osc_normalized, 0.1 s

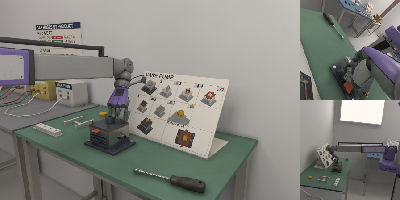R 740 80 915, 6 2 -100, -80 -60 -6, 0, tips 18 37 103, 19 56 102, 7 34 81, -8 30 73, -18 31 65. Base. Camera 194 -651 1235, 67 70 -25, 72 -69 -1

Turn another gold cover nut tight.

[-0.002, -0.005, 0.001, -0.020, 0.049, 0.287, 1.00, 0.000, -0.009, 0.005, -0.002, 0.015, 0.005, 0.000, 0.000, 0.000, 0.000, 0.000, 0.000, 0.000, 0.000, 0.000, 0.000, 0.000, 0.000]
